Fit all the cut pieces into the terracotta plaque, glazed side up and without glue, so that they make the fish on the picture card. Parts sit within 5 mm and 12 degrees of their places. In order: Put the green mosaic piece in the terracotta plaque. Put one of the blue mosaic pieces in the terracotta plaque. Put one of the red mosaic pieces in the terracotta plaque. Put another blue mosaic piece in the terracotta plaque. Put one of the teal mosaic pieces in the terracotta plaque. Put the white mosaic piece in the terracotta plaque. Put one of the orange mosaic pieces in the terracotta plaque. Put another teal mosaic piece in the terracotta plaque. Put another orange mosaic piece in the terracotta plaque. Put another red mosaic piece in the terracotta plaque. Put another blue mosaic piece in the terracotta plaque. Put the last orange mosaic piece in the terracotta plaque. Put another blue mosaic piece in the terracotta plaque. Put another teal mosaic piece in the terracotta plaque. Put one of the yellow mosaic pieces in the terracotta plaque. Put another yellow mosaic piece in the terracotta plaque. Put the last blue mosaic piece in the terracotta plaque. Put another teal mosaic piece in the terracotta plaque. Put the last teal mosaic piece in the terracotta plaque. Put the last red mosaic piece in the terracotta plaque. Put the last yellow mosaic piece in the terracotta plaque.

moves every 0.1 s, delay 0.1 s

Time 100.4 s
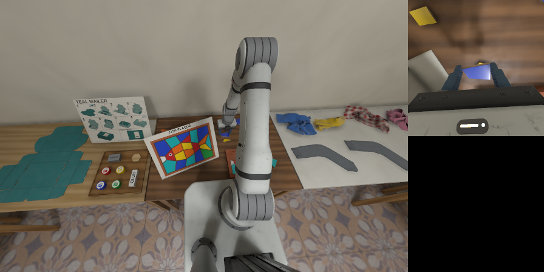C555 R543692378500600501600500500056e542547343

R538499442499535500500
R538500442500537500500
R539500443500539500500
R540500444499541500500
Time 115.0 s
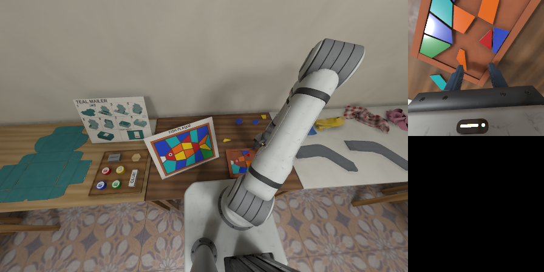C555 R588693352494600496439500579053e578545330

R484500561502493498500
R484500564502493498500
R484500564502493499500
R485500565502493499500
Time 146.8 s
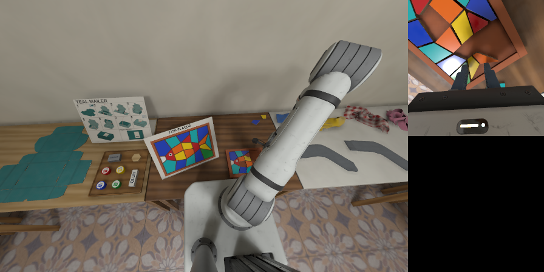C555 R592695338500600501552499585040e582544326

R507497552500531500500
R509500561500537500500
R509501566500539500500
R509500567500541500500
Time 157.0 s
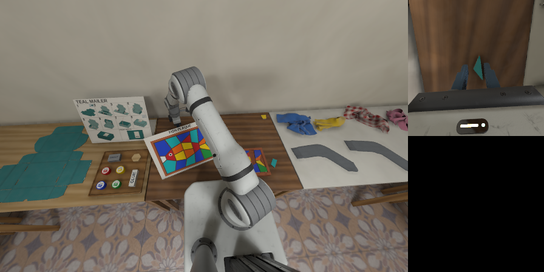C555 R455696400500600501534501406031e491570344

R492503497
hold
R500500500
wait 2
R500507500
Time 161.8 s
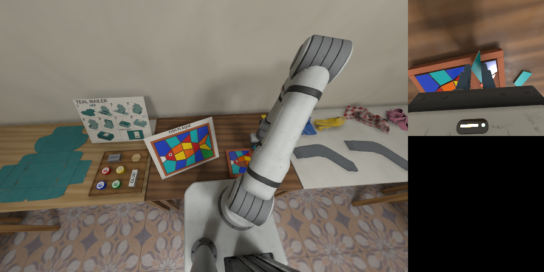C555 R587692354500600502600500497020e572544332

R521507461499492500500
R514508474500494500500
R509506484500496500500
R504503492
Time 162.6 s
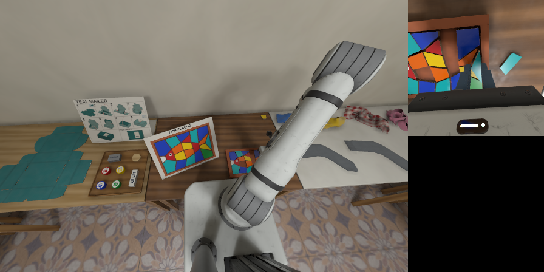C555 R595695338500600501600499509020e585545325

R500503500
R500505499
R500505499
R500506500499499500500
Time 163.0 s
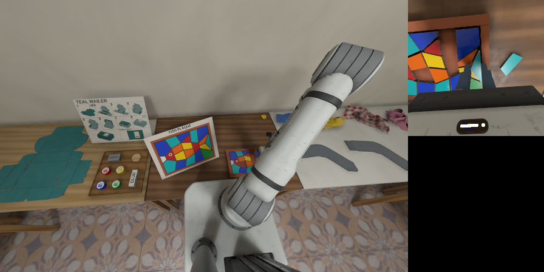C555 R595697338500600501600499509020e585546326

R500506500
R500505500499500500510
R500502500500500500506
R500501500501500500500
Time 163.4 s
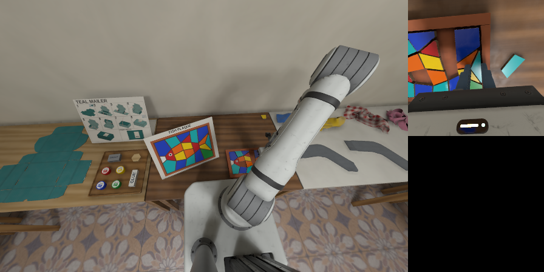C555 R595699338500600500600500509024e586548327

hold
hold
hold
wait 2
R501493500500501500500
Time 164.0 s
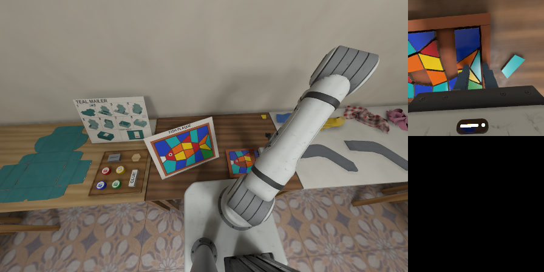C555 R595699338500600501600499509026e586548327

R503487499500503500511
R509485499501508500500
R517488498500514500500
R528493498500523500500
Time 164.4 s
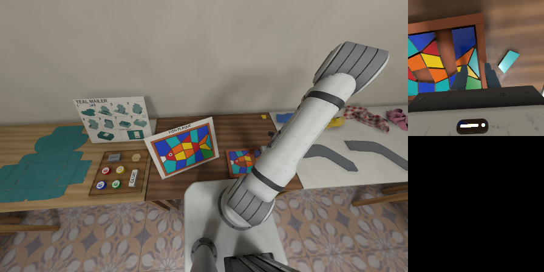C555 R598694338500600501600499502037e586545324

R535498496500530500500
R536505496500531500500
R532510497500527500500
R522510498500519500500
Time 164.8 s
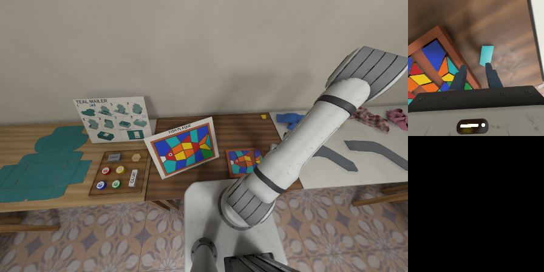C555 R612695336501600501591500460037e594547319

R514508499500511499500
R506503499500505499500
R502501500
hold
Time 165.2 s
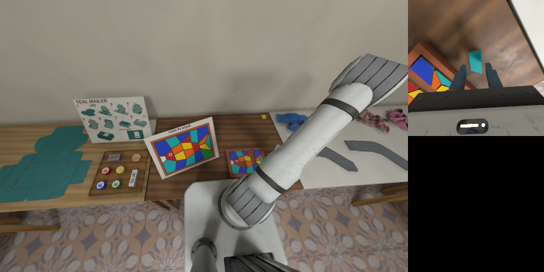C555 R616697336501600501587500450037e596549319

R500500500
hold
R500504500
R500511501
R500516501
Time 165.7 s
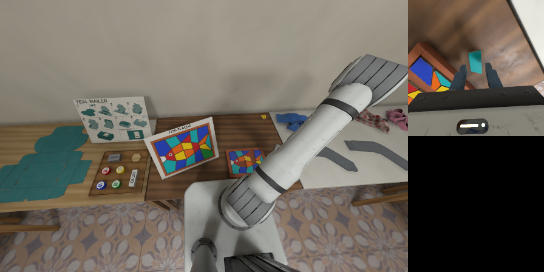C555 R616699336501600501587499450037e597550320

R499517501
R499513500
R499508499
R500504500500500500486
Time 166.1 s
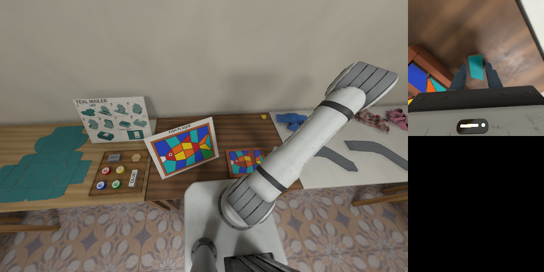C555 R616705336501600501587500450037e600555322

R500501499
hold
hold
hold
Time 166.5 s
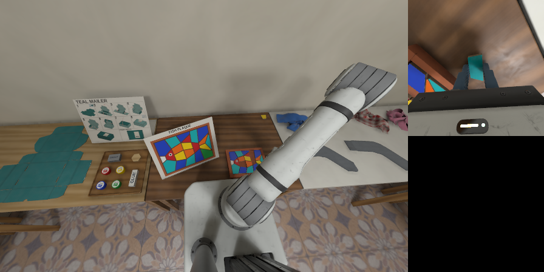C555 R616705336501600501587500450027e600555322

hold
R500500500500500500496
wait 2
R500492500
R499483500
R497476501500499500500
R492475502500497500500
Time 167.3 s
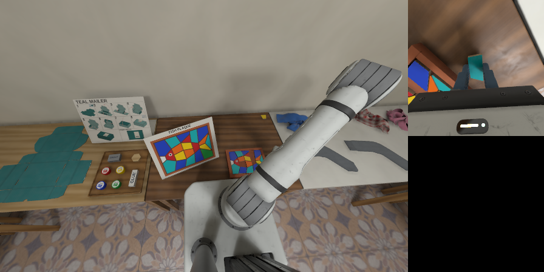C555 R615699336501600501587499450026e597551320

R481478508500491500500
R466483513500486500500
R450490519500480500500
R441497521500476501500
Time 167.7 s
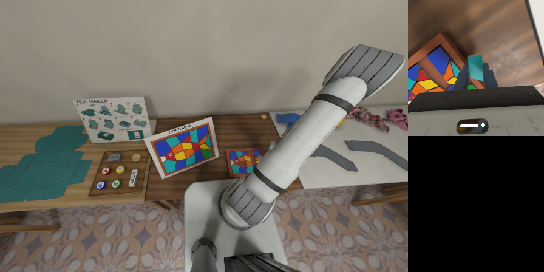C555 R603692341502600501594499467026e586544322

R444504520499477501500
R455508517500481501500
R469508512500487500500
R481505507500492500500
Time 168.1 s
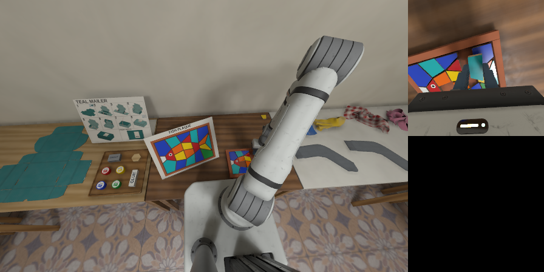C555 R585694347501600501600499492026e576544330

R491502503
hold
hold
hold
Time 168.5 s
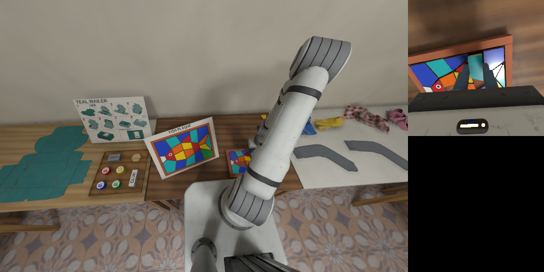C555 R582695349501600501600499496026e573545333

R500501500
R501503500
R501505500
R501506500
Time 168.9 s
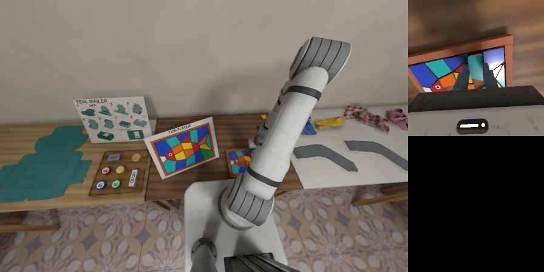C555 R582696349501600501600499496026e573546333

R500506500
R500506500
R500505500500499500510
R500503500500499500506
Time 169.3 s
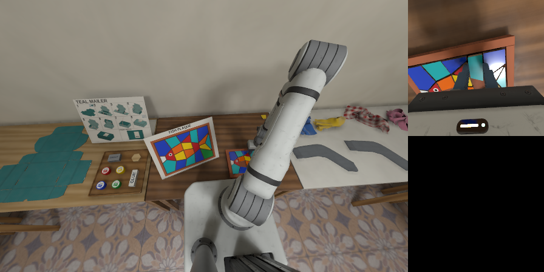C555 R582699349501600501600499497026e574548335

hold
hold
R500500500
hold
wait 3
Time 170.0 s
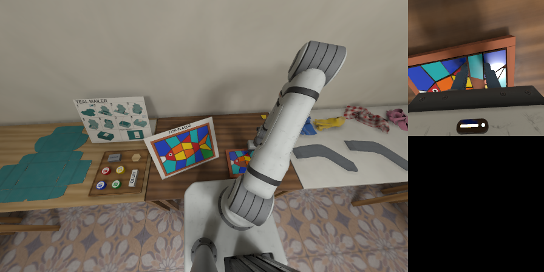C555 R582699349501600501600499497032e574548335

hold
R499494501
R498488503
R493485509
R486487517500499500500
R477493528500498500500
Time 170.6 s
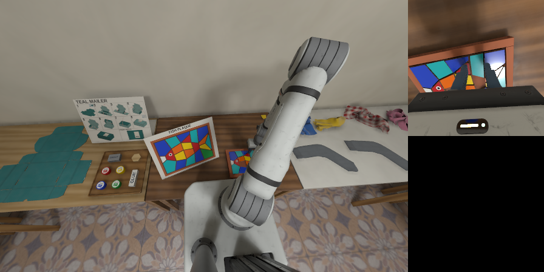C555 R581695350501600501600499497032e572545334

R470497538500498500500
R465500544501498500500
R462500547501497500500
R460500548501497501500
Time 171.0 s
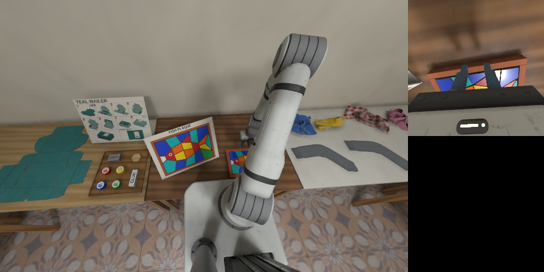C555 R568693367501600501600499500032e557546340

R460500549501497501500
R461500549
R461500548502497500500
R461499549502497500500
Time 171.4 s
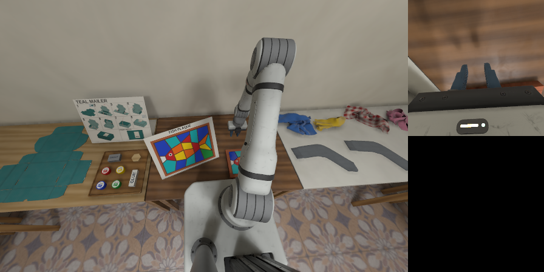C555 R553693384500600502600499503032e548550345

R461499549502497501500
R461500549501497501500
R460500548501497501500
R460500548501497500500
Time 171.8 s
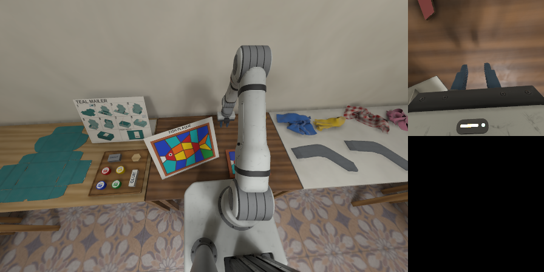C555 R537693404500600504600500508032e538557350

R462500547
R467505541501498500500
R473510533501498501500
R482511522
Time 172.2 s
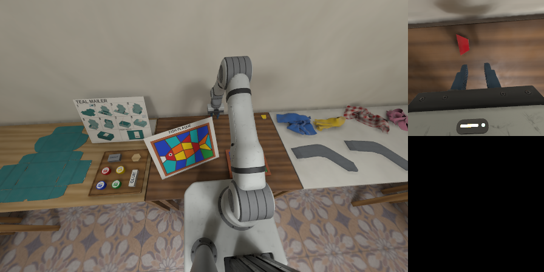C555 R521694424500600504599499511032e527570357

R490507514
R495503506
hold
hold
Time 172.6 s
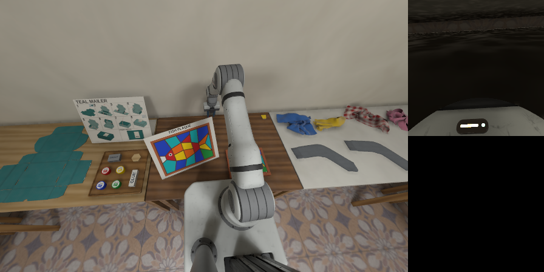C555 R517697429499600505599500512032e526574359

hold
hold
R500507500
R500514500500499500500
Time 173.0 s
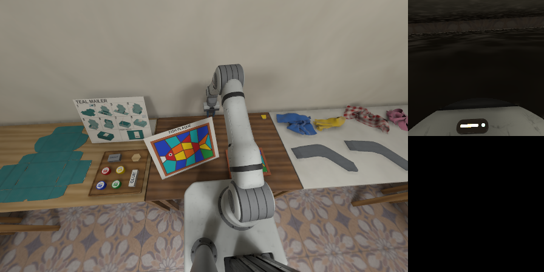C555 R516698429499600505599500512032e526575359

R500518500
R500516500
R500510500
R500505500501500500487
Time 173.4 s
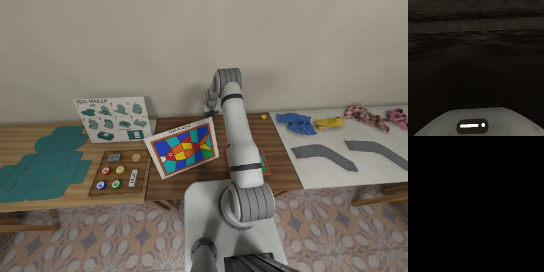C555 R516704429499600505599500513032e526579361

R500501501
hold
hold
hold
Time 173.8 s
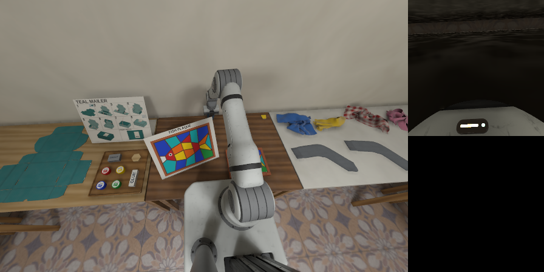C555 R516705429499600505599500513023e526579361

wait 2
R500492500
R501483500
R502475498
R504475493
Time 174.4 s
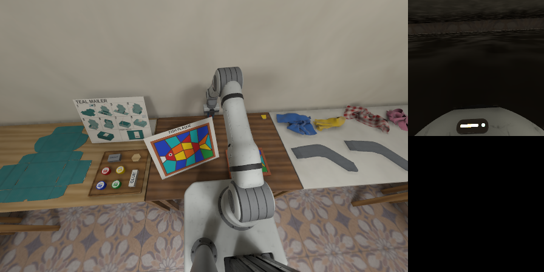C555 R517699429499600506599500513023e526575359

R511478483
R519483472
R529490460
R535495451
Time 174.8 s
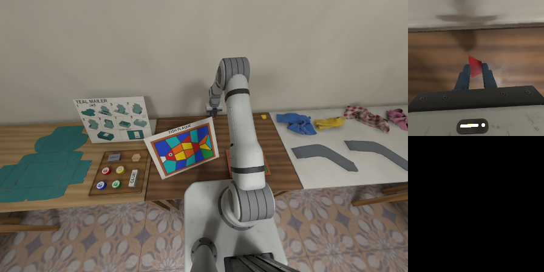C555 R524692419499600506599500513023e530563354

R537499446
R538499446499501499500
R538500446
R538500446
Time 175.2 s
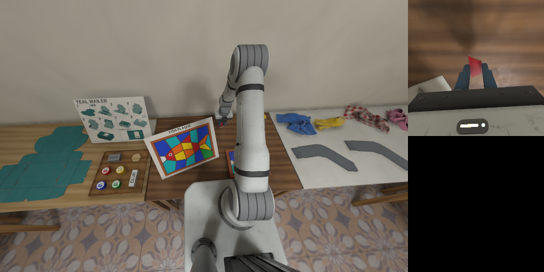C555 R539692397500600506599500512023e539552347

R538500446
R537499446
R537499446
R537500446
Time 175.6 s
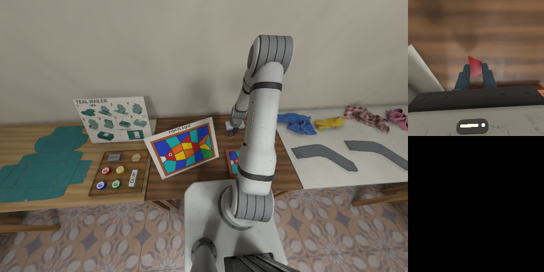C555 R552692378500600506599500512023e547547342

R535500450500501501500
R533499454
R527500462
R518500472
